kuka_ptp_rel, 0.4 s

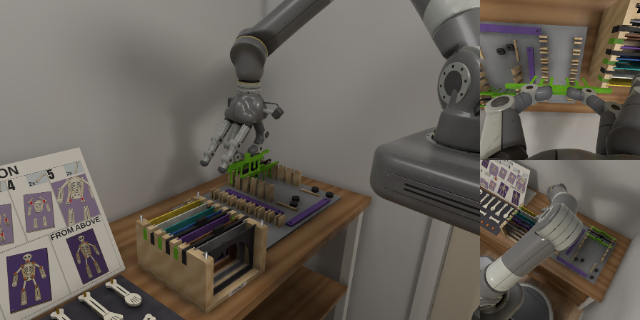R joints 31 44 51 112 -63 56 -66, 558 82 208, 1 -1 -100, -15 99 -1, 23, tips 0 -25 157, 30 126 156, 0 21 159, -30 126 156. Torso joints 884. Base. Camera -159 740 559, 70 -62 -35, -65 -76 4

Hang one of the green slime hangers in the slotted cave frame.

PTP_REL {A1 -10.16, A2 -2.15, A3 0.63, A4 4.28, A5 0.65, A6 -2.15, A7 14.17}
GRIP(8.1)
